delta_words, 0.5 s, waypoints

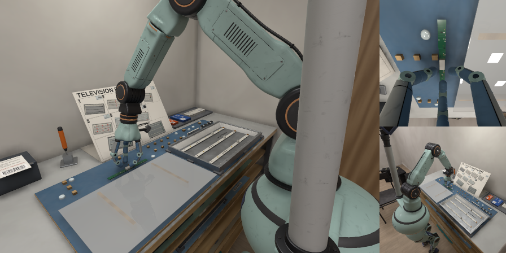R -227 392 619, -12 98 -15, 36 -10 -93, 26, tips 0 -21 147, 18 11 147, -18 11 147. Base. Camera 440, 1 37 93, 100 -1 0

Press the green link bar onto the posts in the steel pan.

R down 15 away 1 tipaway 0 open 1i500500500m500500500 B500500500
